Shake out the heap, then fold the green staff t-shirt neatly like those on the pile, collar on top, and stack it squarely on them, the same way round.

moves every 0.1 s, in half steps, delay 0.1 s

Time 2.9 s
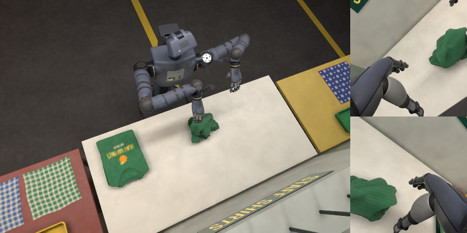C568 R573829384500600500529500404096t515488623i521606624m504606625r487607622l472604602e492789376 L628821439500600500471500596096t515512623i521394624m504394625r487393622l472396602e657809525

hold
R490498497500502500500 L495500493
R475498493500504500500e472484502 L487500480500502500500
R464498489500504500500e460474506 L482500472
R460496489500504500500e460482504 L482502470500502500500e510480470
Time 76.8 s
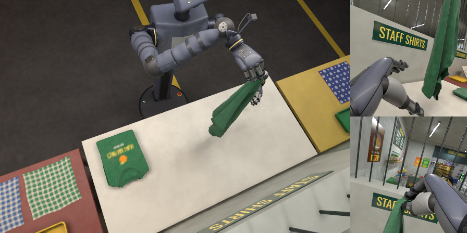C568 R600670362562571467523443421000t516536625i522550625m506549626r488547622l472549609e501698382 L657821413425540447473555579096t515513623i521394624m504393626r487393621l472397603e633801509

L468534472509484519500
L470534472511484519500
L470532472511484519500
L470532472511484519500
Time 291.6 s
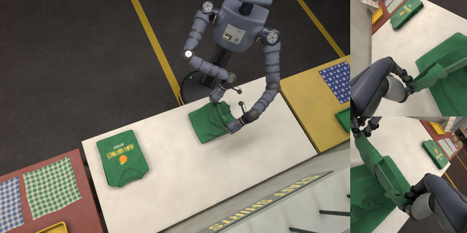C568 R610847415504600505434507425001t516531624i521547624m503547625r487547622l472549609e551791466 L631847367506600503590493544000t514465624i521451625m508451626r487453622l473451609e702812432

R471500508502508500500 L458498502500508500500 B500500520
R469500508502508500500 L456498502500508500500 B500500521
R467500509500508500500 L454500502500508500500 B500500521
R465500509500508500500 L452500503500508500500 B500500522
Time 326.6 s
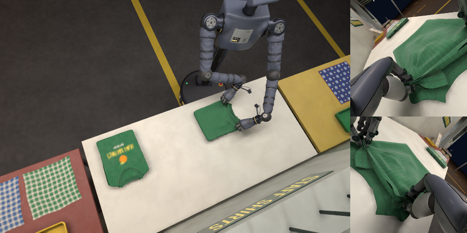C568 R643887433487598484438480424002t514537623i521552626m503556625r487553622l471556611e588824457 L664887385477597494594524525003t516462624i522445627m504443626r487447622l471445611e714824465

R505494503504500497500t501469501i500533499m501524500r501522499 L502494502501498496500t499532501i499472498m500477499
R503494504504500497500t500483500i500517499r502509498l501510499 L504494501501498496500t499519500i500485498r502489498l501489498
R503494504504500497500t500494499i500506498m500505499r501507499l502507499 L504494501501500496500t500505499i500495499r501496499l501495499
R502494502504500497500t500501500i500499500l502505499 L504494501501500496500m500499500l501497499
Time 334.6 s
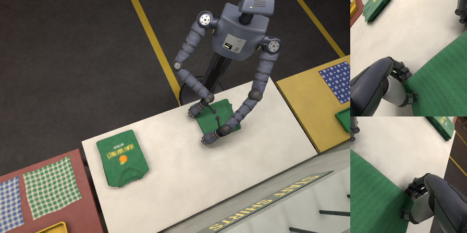C568 R583891405514599507415516450039t515519625i521574625m504572625r488573622l472576609e539819466 L605891359516599505594484531038t515481625i521428626m504427625r488427622l473426609e672820418

R500510502505500495500t500505500i500496500m500495500r500494500l500496500 L502508502503500494500t500494499i500506500m500505500r500506500l500505500
R500510502505500495500t500505500i500496500m500495500r500494500l500496500 L502508500t500493499i500506500m500505500r500506500l500505500
R500510502505500495500t500506499i500496500m500495500r500494500l500495500 L502510500501500496500t500493499i500506500m500505500r500506500l500505500
R500510502505500495500t500506500m500495500r500494500l500495500 L502510500503500494500i500506500m500505500r500506500l500505500
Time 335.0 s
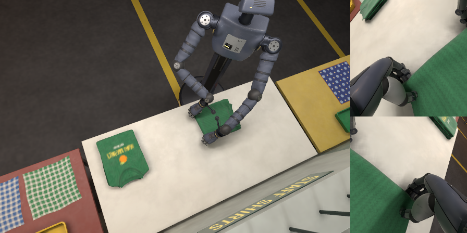C568 R583891405517598509415519450030t515523625i521570625m504566625r488565622l472571609e539819466 L605891359518598506593481531027t515476625i521435626m504434625r488434622l473432609e670819417

R500508502505500495500t500506500i500497501m500495500r500494500l500495500 Lt500495500i500506500m500505500r500506500l500505500
R500508502503498495500t500506500i500497501m500495500r500494500l500494500 L502510500501500494500t500494500i500506500m500505500r500506500l500505500
R500510502503498495500t500507500i500497501m500494500r500494500l500494500 L502510500501500494500t500494500i500506500m500505500r500506500l500505500
R500510502505500495500t500508499i500495500m500494500r500494500l500494500 L502510502503500495500t500492500i500506500m500505500r500506500l500505500
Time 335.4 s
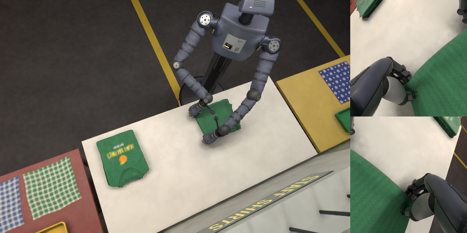C568 R583891405520597511416522450022t515527625i521566625m504561626r488558622l472564609e538819467 L605891359522597507592477531018t515474625i521442626m504440626r488441622l473438609e668817417

Rt500508499i500495500m500494499r500494499l500494500 Lt500497499i500506500m500506500r500506499l500505500
R502508502504500497500i500495500m500493499r500494499l500494500 L504510499502500498500i500507500m500506500r500506499l500505500
Rt500504499i500495500m500493499r500494500l500494500 Li500507499m500506500r500506500l500505500
R502508502i500495500m500494499r500495500l501494500 Li500507498m500506499r500505500l500505500
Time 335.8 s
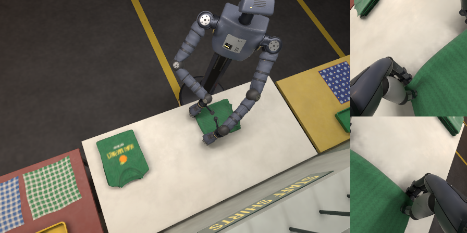C568 R583891405522597512416525451014t515528625i521560626m504555626r487550622l472556610e538819467 L605891359523597508592475531013t515475625i521448626m504446626r487449622l473445609e667817416

Ri500494500m500493499r500496500l501494500 Lm500506499r500505500l500505500
R502508502i500494500m500493499l500494500 L502508502m500506499l500505500
Ri500494500m500493499 L502508502t501482496i499508497m500503498
Ri500493499 Lt502469490i498515494m501506496
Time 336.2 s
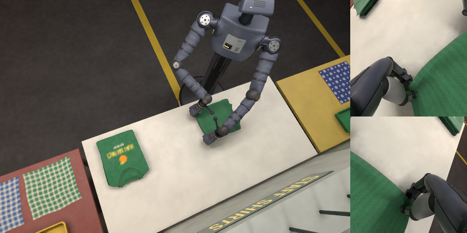C568 R583891405522597513416525451010t516527625i521555626m503551627r487547622l472550610e538819467 L605891359524597508592475531010t515476625i521450625m504450626r487453622l472450609e666817416

Ri500493498 L504510501t504459483i498520490m501508494
Rt499507499i500496499m501496498 Lt504462484m501509495
Rt500520495i499491497m501493497 Lt504463484m501510495
R502508502t502533488i499485493m502490494 Lt504463484i496520490
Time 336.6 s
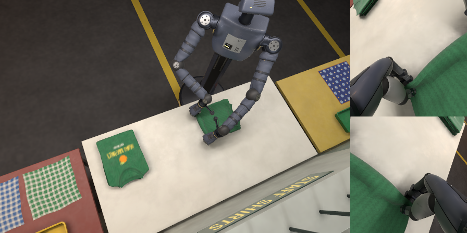C568 R583891406522597513417525451007t516528625i521552626m503549627r488547622l472549610e538819467 L605892359524597508592475531004t515470624i521451625m504450625r487453622l473451609e667817416

Rt503540482i498480490m502487493 Lm501511495
hold
Rt503538483i494483492 Lt505463484m501512495
Ri496481491 Lt505462484m503512495
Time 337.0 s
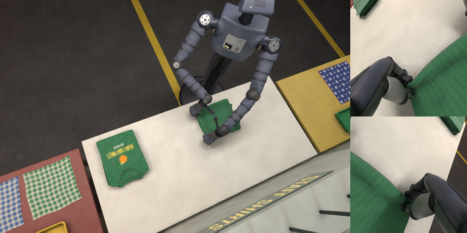C568 R583891406522597513417526451003t516532624i522551626m503549627r488547622l472549610e538819467 L605892359524597508592475531004t515470624i522451625m501450626r487453622l473451609e667817416

R498508500i497480491
Rt504538483 Lt505461483m504512494
Lm504513494
Ri497480490
R498504500t504539482i497479490 L504506499
R500494502500500502500i497479490 L504494499
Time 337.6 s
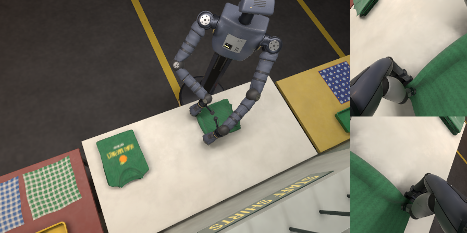C568 R583891406522597513417525451002t516532625i521550626m503549627r487547622l472549610e538819467 L605891359524597508592475531004t515470624i522451625m501451627r488453622l473451609e667817416

R502480502 L506482501500500500500
R502472502498500502500 L506474501
R503468504 L504468501498502502500
R503468504 L504466501
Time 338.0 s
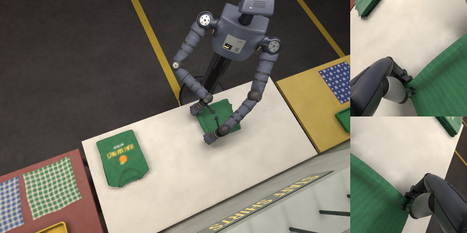C568 R584887406521597512416524451002t516532625i521550626m503549627r487547622l472549610e536818467 L606887359523597508592475531003t515469624i522451625m501450627r488453622l473451609e672817416

R502468502500500502500 L502468502
R502468500 L502470502
R504468499 L502468502500500502500
R504470501 L504468501
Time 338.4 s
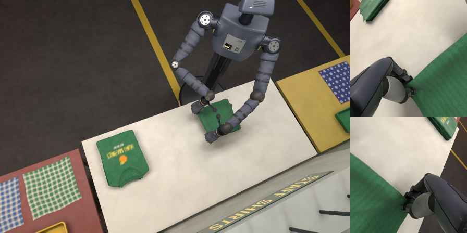C568 R584879406520597512416523451002t516532625i521550626m503549627r487547622l472549610e535816466 L606880359523597507592476530003t515469624i522451625m501450627r488453622l473451609e676817415

R503470504498502502500e495488491 L504468501
R502468502 L502468502500500502500
R502468502500500502500 L502470500
R504470501 L504470499
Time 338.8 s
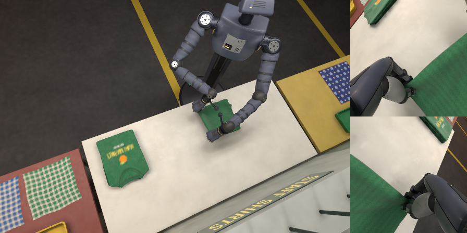C568 R585872407519598511416522451002t516532625i521550626m503549627r487547622l472549610e534813464 L607873359521598507593478530003t515469624i522451625m501450627r488453622l473451609e679816414

R504470501 L502468502
R502468502498500502500 L502468502498500502500
R502472502 L502472502
R502486502 L502486502
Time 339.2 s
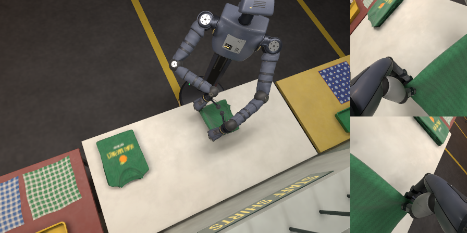C568 R586865407517598510415520451002t516532625i521550626m503549627r487547622l472549610e534812463 L608865360520598506593479531003t515469624i522451625m501450627r488453622l473451609e681815413

L500496500
hold
hold
hold
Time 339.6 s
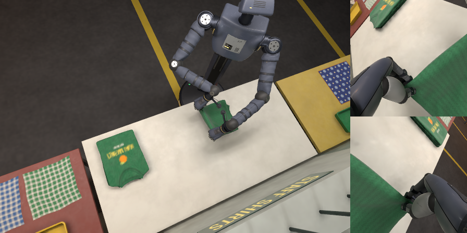C568 R586865407518598511415520451002t516532625i521550626m503549627r487547622l472549610e534812463 L608865360520598506593479531003t515469624i522451625m501450627r488453622l473451609e681815413

hold
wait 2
R500492500e498488498 L500494500e500490498
R500480500e498476498 L500480500e500476498
R498466500e498466500 L502466500e500464498
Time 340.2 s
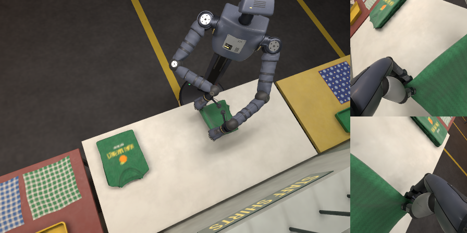C568 R586863407518598511415521451002t516532625i521550626m503549627r487547622l472549610e534809462 L608863359520598506593479530003t515469624i522451625m501450627r488453622l473451609e681813413

R500456502e498460500 L500454502e500458498
R500446502e498454498 L500444502e502454498
R500448500e498454498 L500448500e500454498
R500456500e500458500 L500458500e498456498
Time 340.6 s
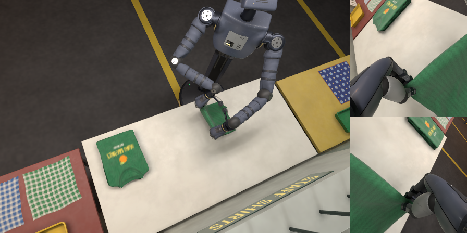C568 R586852407518598511415520451002t516532625i521550626m503549627r487547622l472549610e534799462 L608852360520598506593479531003t515469624i522451625m501450627r488453622l473451609e682803413

R500458500e500460500 L500460500e498458500
R500460502e500460500 L500460500e498458500
R500458502e498458500 L500456500e500458498
R500458502e498460500 L500458502e500460498
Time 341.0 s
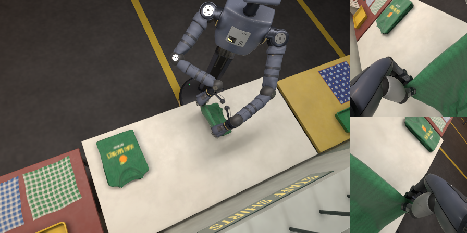C568 R586844407517598511415521451002t516532625i521550626m503549627r487547622l472549610e534790462 L608844360520598506593479530003t515469624i522451625m501450627r488453622l473451609e682794413

R500460500e500462500 L500460500e498460500
R500464500e500462502 L500464500e498460500
R500472500e500462502 L500472500e496462503
R500486500e500476502 L500486500e498476502
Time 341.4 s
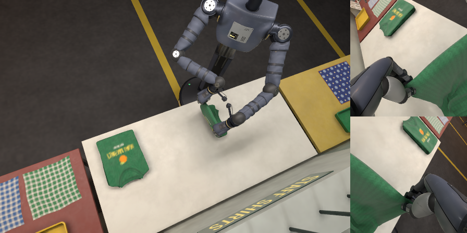C568 R586835407517598511415520451002t516532625i521550626m503549627r487547622l472549610e534781462 L608835360520598506593479530003t515469624i522451625m501450627r488453622l473451609e681785413

hold
hold
L500496500
hold
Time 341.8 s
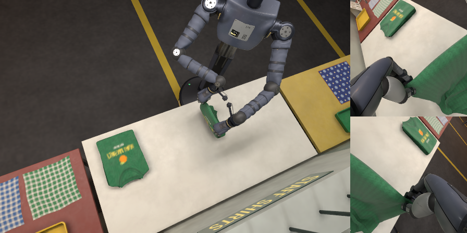C568 R586835407517598511415520451002t516532625i521550626m503549627r487547622l472549610e534781462 L608835360520598506593479530003t515469624i522451625m501450627r488453622l473451609e681784413

hold
R500484502498498500500 L502486502
R502472502 L502474502500498502500
R502468502498498502500 L502468500
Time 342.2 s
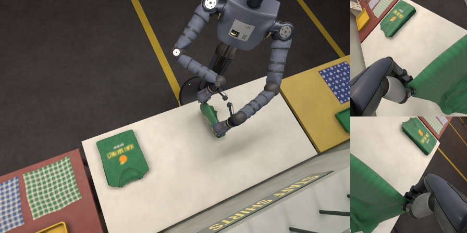C568 R586832407517598510416520450002t516533625i521550626m503549627r487547622l472549610e533780462 L608832360520598506593479531003t515469624i522451625m501450627r488453622l473451609e682784413

R503470504499496504500 L502470502498498502500
R502470502 L502470502498498502500
R502470502498498502500 L502470502500498502500
R502468502498496502500 L500468500501498504500
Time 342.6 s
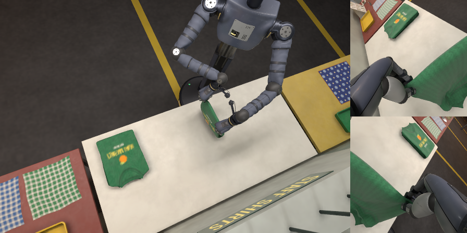C568 R586826407515598509416518448002t516533625i521550626m503549627r487547622l472549610e533778461 L608826360517598506593482532003t515469624i522451625m501450627r488453622l473451609e684782412

R502468502498496502500e492470485 L502470502
R502470502498496502500e489460481 L502470502498498502500
R502470502e489458481 L502468502498498502500
R502470502500498502500e491456481 L500468502498498502500
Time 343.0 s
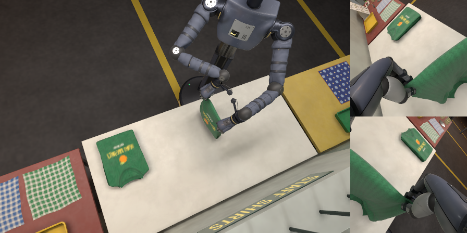C568 R587818407513599508418515445002t516533625i521550626m503549627r487547622l472549610e531770457 L609818360515599505593484534003t515469624i522451625m501450627r488453622l473451609e686781411

R502470502498496502500e494456483 L502470502500498502500
R502474502e494462487 L502476500500498502500
R502480502498498502500e497472490 L502480502498498502500
R502482502e499478492 L502482502
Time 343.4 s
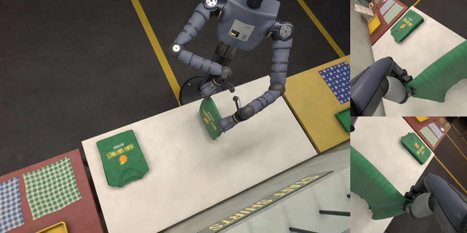C568 R587813408511599507419514443002t516533625i521551626m503549627r487547622l472549610e530762454 L609814360513599505593486535003t515469624i522451625m501450627r488453622l473451609e688780410

R505482503500498502500e497478492 L504482501500500502500
R505482503498498502500e499474490 L504482501501498504500
R504482501498498502500e497474492 L502482502
R502482502e501474492 L503482504
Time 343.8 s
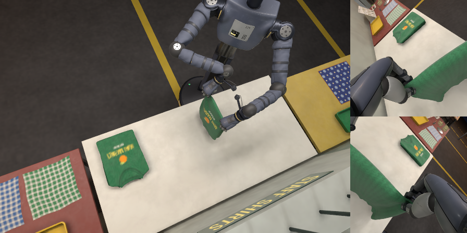C568 R588810408510599506419511442002t516533625i521551626m503549627r487547622l472549610e530757452 L610810360511599505592488536003t515469624i522451625m501450627r488453622l473451609e689779410

R502484502500498502500e501474492 L502482502498498502500
R502482502498496502500e497474494 L504484501
R504480501e499474494 L504484501498498502500
R503482504498498502500e501474494 L504482501
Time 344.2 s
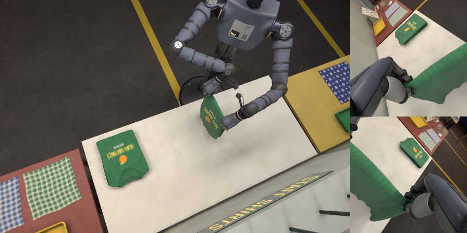C568 R588806408508599506420510440002t516533625i521551626m503549627r487547622l472549610e530751450 L610806361510599504592490537003t515469624i522451625m501450627r487453622l473451609e690779410

R503484504e501474494 L502482502
R502490500 L500488502500500502500
R500496500
hold
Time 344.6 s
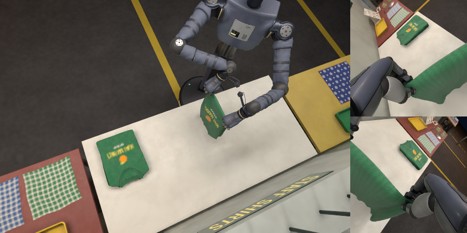C568 R589803408507600505421509440002t516533625i521551626m503549627r487547622l472549610e530748450 L611803361508600504592491538003t515469624i522451625m501450627r487453622l473451609e691778410

hold
hold
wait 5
R494498499498496502500e496488501 L502498502498494500500
R490498497496490503500e490478503 L505496505498490502500
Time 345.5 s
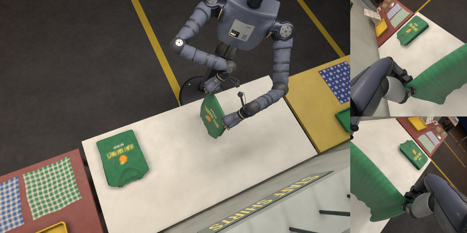C568 R588803408506600505422508438002t516533625i521551626m503549627r487547622l472549610e530747450 L611803361508600503591492540003t514469624i522451625m501450627r487453622l473451609e691778410

R486496498496488503500e487474506 L505496507499490504500
R484494498497488505500e483476508 L505494507497488505500
R481494495497488505500e481482511 L503494508497486505500
R479496493497488505500e478486513 L503494510497486506500
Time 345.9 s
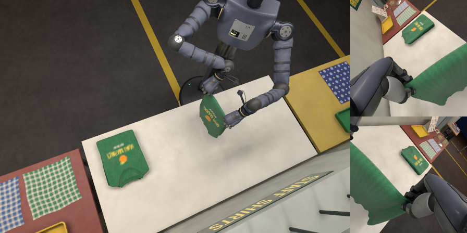C568 R584802407503600503427504432002t516533625i521551626m503549627r487547622l472549610e527742451 L611802363504600502588495548003t514469624i522451625m501450627r487453622l473451609e694780412

R477494493495484505500e478488515 L506496511497484506500
R477492493495484505500e474486518 L506494511497482505500
R477494491495484505500 L504494514497482505500
R474494489493482505500 L504494516495480507500
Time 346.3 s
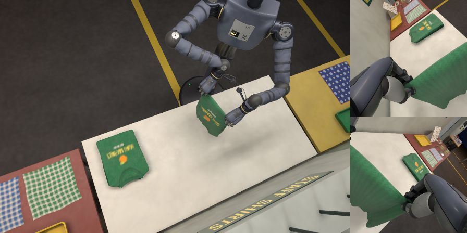C568 R578801405499600499437498422002t517533625i521551626m503549627r487547622l472549610e522739455 L612801365499600499580501560003t514469624i522451625m501450627r487453622l473451609e697783414

R474494489493482505500 L504496516495480507500m504513492
R476494489492482503500e471502526 L502494516495480505500
R476494489492482503500e470504528 L503492518495480505500
R474494487493482505500 L501494518495480505500
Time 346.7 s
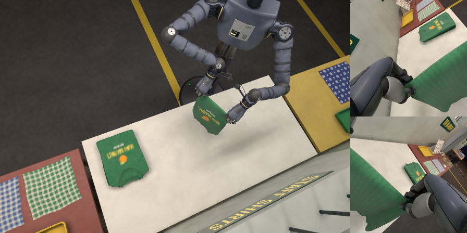C568 R574800402497600494448493415002t517533625i521551626m503549627r488547622l472549610e516739461 L613800368495600495571507571003t513469624i522451625m501450627r487453622l473451609e699786417

R476492487493482505500 L501494518495480505500
R478494489492482503500 L501494518495482505500
R480496489492482503500 L501494518495482505500
R480494487492484503500 L499494518495482505500
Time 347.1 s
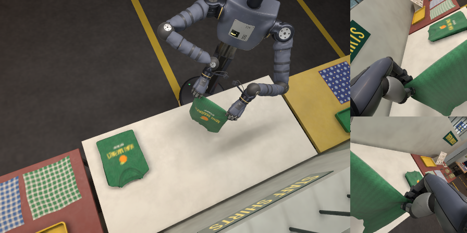C568 R568799399494599488460486409002t517533625i521551626m503549627r488547622l472549610e511738466 L613799372492599490559513580003t513469624i522451625m501450627r487452622l473451609e700790420

R482494486494484501500 L496496517494484503500
R484494488494486501500 L496496515494484503500
R484494490494488501500 L498496516494486503500
R487496492494488501500 L498496514494488501500
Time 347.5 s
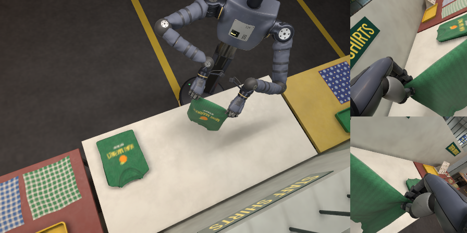C568 R564798396495598482472482406002t518533625i521551626m503549627r488547622l472549610e507737471 L612798376491598484548519586003t513468624i522451625m501450627r487452622l473451609e698792422

R489496491494490503500 L498496512496488501500
R493498493496492501500 L497496510496490503500
R495498497498494500500
L500500502500498500500
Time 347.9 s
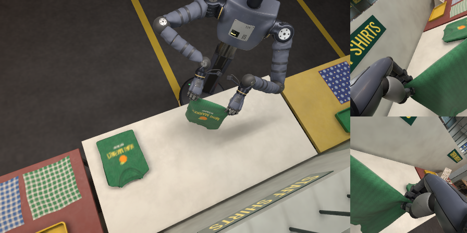C568 R563797395495598480477479405002t518534625i521551626m503549627r488547622l472549610e506737474 L612797377491598481542521588003t513468624i522451625m501450627r487452622l473451609e696794423

hold
hold
hold
hold
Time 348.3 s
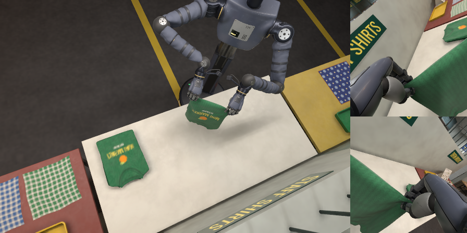C568 R563797395495598480477479405001t518534625i521551626m503549627r488547622l472549610e506737474 L612797377491598481542521588003t513468624i522451625m501450627r487452622l473451609e696794423

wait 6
B500500497
B500500489
B500500478
B500500469
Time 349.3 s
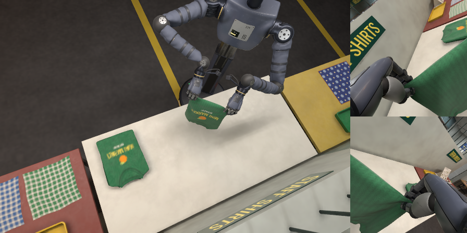C568 R558797398494598480473479406002t518534625i521551626m503549627r488547622l472549610e504737478 L606797378490598482546521586003t513468624i522451625m501450627r487452622l473451609e693794421

R494500503 L496498503 B500500460
L496498503 B500500451
B500500444
R498498502 L498500502 B500500438
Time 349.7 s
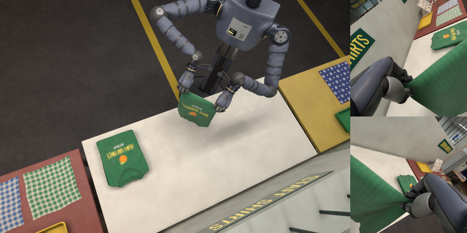C568 R540797412491598481459479411002t518534625i521551626m503549627r488547622l472549610e500737497 L585797384488598483559521578003t513468624i522451625m501449627r487452622l473451609e679794414

B500500432
B500500427
L498498502t506462483 B500500424
B500500422
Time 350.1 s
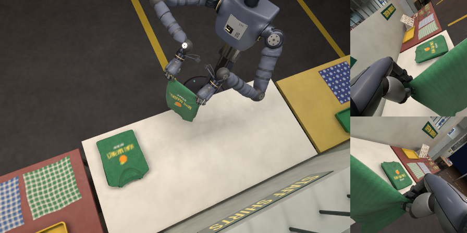C568 R521797432487598483442479421002t517533625i521551626m503549627r488547622l472549610e499737527 L560797397485598486573521565003t514468624i522451625m501449627r487452622l473451609e655794407

B500500421
B500500421
R502498502 B500500423
R502498502500502500500 B500500426
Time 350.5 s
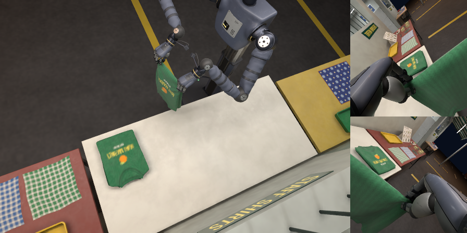C568 R503797466483598487423479440002t517533625i521551626m502549627r487547622l472549610e506737560 L530797421482598491588521543003t515468624i522450626m501449627r487452622l473451609e628794405

B500500430
B500500435
B500500442
R502500498 B501500449
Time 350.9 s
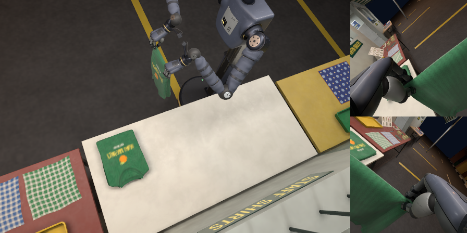C568 R497797489482598490413479454002t516533625i521551626m502549627r487547622l472549610e518737584 L516797441480598494594521527003t515468624i522450626m501449627r487453622l473451609e606794408

L504500497 B501500457
B500500466
B500500476
R504498497 L502498498 B500500485
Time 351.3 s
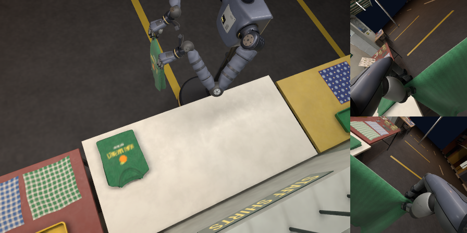C568 R494797505481598492409479465002t516533625i521551626m502549627r487547622l472549610e526737596 L508797455480598496597521516003t516467624i522450626m501449627r487453622l473451609e595794412

R503498495 L503498495
R501498496500498500500 B502500500
B507500501
B512500501
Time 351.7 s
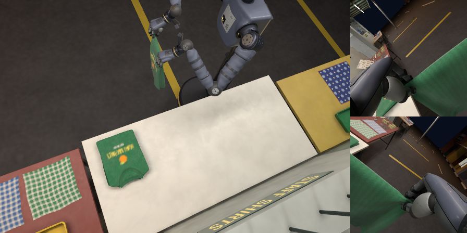C568 R494797505480598492409479464002t516533625i521551626m502549627r487547622l472549610e525737597 L507797455479598496597521516003t516467624i522450626m501449627r487453622l473451609e593794412

B516500500
B520500500
B525500499
B529500499
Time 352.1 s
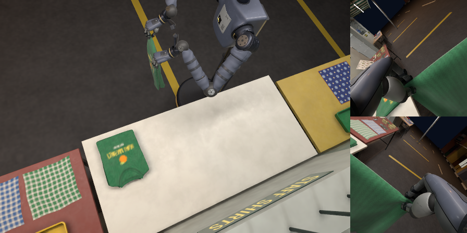C568 R485797503480598492409479464002t516533625i521551626m502549627r487547622l472549610e517737595 L499797452480598496597521516003t516467624i522450626m501449627r487453622l473451609e584794409

B533500499
B537500500
B541500500
B544500500
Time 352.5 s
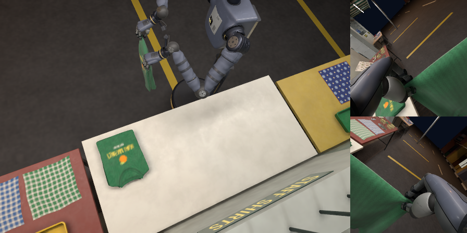C568 R470797499480598492409479464002t516533625i521551626m502549627r487547622l472549610e501737591 L483797448480598496597521516003t516467624i522450626m501449627r487453622l473451609e569794405

B548500500
B551500500
B554500500
B557500499
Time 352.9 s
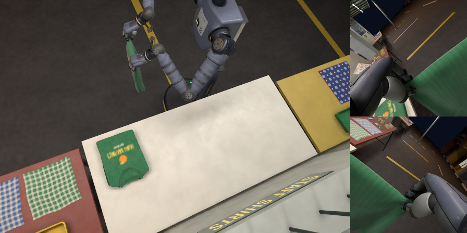C568 R445797492480598492409479464002t516533625i521551626m502549627r487547622l472549610e480737585 L458797442480598496597521516003t516467624i522450626m501449627r487453622l473451609e547794400

B560500499
B562500500
B564500500
B566500500
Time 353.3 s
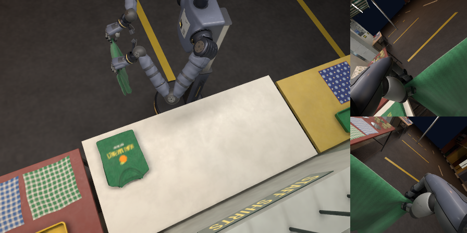C568 R418797485481598492409479464002t516533625i521551626m502549627r487547622l472549610e453737578 L431797434480598496597521516003t516467624i522450626m501449627r487453622l473451609e520794393

R500500500 B568500500
B569500500
B569500500
B570500500
